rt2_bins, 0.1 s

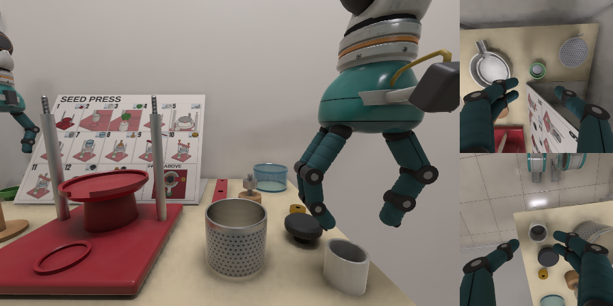R 376 -117 89, 0 0 -100, 0 100 0, 54, tips 0 -36 145, 12 35 146, -12 35 146. L 555 565 124, -1 0 -100, 100 -2 -1, 57, tips 0 38 146, 12 -37 147, -12 -37 147. Base. Head 4 9. Camera 185 7 183, 98 8 -16, 8 -100 0

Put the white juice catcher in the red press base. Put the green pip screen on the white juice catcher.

0 128 128 128 128 128 128 145 128 128 128 128 128 128 128 128 128 128 129 119 128 128 128 138 128 128 128 128 128 128 128 128 128 128 128 128 128 128
